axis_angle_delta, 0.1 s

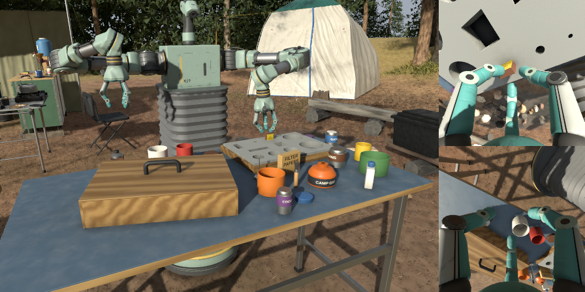R 303 -385 239, 0 0 -100, 0 100 0, 60, tips 0 -38 146, 33 19 147, -33 19 147. L 420 225 90, -1 13 -99, 4 -99 -13, 28, tips 0 22 146, 20 -11 146, -19 -11 146. Base. Camera 1594 -468 462, -88 35 -32, 37 93 -2

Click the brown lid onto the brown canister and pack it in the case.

right position: 0.0 0.0 0.0; rotation: -0.78 -0.48 0.42 0.1; gripper: 6.0; thumb: 0.0 0.0 0.0; index: 0.0 0.0 -0.1; middle: 0.0 0.0 -0.1
left position: 0.0 -0.4 0.5; rotation: -0.94 -0.32 0.14 0.2; gripper: 3.2; thumb: 0.0 0.5 0.0; index: 0.4 -0.3 0.0; middle: -0.4 -0.2 0.0
